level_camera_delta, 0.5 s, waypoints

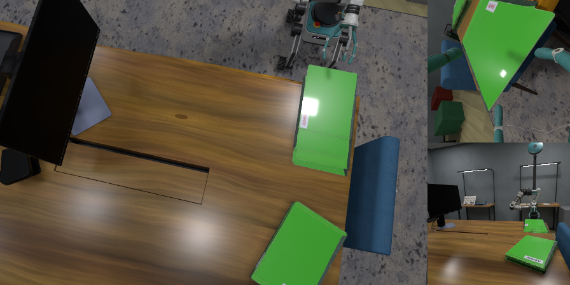R 602 1351 752, -19 45 -87, 10 89 44, 126, tips 0 -70 200, 60 35 200, -60 35 200. Base. Camera 1418, 1 97 25, 100 -1 0

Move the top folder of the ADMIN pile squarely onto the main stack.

R492551488482499504458t500522500i481488500m520488500 B500500500
